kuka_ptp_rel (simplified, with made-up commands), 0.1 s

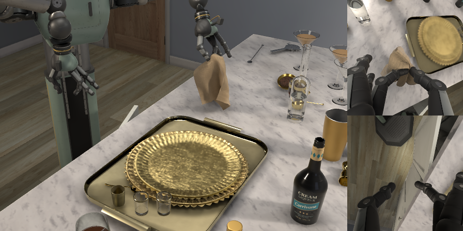R joints 123 32 -113 126 -71 20 127, 417 -131 172, 0 -1 -100, 58 82 -1, 42, tips 0 -31 145, 23 103 129, 0 29 147, -23 99 132. L joints 103 92 -84 127 -74 -7 -131, 501 423 230, 58 -6 -81, 17 -97 19, 0, tips 0 17 144, 23 -78 145, 0 0 143, -23 -78 145. Torso joints 806. Camera 1801 -417 861, -77 40 -50, 46 89 0

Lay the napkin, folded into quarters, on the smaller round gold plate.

R: GRIP(42.0)
L: PTP_REL {A1 -0.20, A2 -3.97, A3 0.52, A4 -4.27, A5 -1.41, A6 0.04, A7 -2.12}
